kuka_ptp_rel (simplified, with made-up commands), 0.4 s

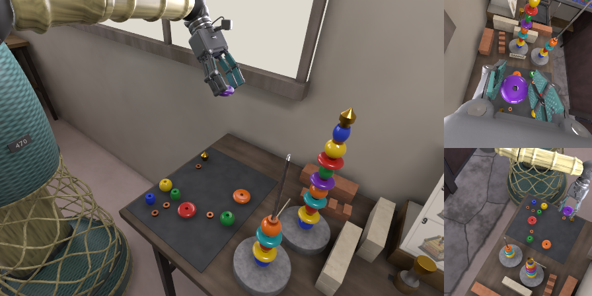R joints 121 -5 81 86 85 98 -68, 712 266 339, 59 -29 -75, -44 -90 1, 55. Torso joints 558. Camera 895 -329 605, -24 75 -61, 94 33 3

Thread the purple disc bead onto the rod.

PTP_REL {A1 3.46, A2 5.26, A3 1.41, A4 -1.20, A5 1.45, A6 0.96, A7 -7.09}
GRIP(48.8)
